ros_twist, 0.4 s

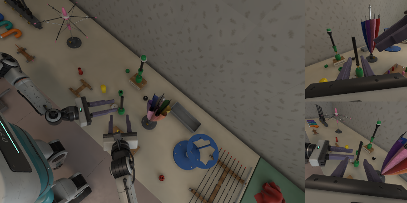R 445 -54 182, 47 69 -55, 83 -56 0, 60. L 468 31 130, 93 -32 -19, -33 -95 -1, 36. Base. Camera 302 -236 935, 39 19 -90, 75 -63 19

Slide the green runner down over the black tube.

right_twist: {linear: {x: 0.000, y: 0.000, z: 0.000}, angular: {x: 0.00, y: 0.00, z: 0.00}}
right_gripper: {position: 0.060}
left_twist: {linear: {x: 0.006, y: 0.069, z: -0.032}, angular: {x: 0.28, y: 0.55, z: 0.06}}
left_gripper: {position: 0.050}
cmd_vel: {linear: {x: 0.000, y: 0.000}, angular: {z: 0.000}}
